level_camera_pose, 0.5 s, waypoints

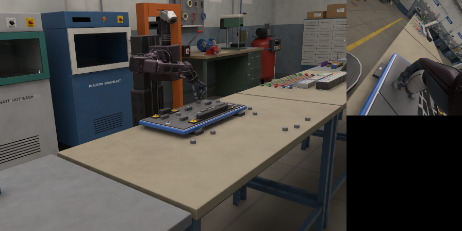R 132 391 1823, 0 100 0, 77 0 63, 6, tips 13 29 105, 20 46 106, 5 49 106, -8 34 55, -17 33 50. Base. Camera 468, -1 26 97, 100 3 0
R533598706500600500577500563006t500500500i500500500m500500500r500500500l500500500 B500500500

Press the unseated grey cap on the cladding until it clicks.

R533601706500600500577500563000t502520493i498489496m499488496r500500498l500500498 B500500501
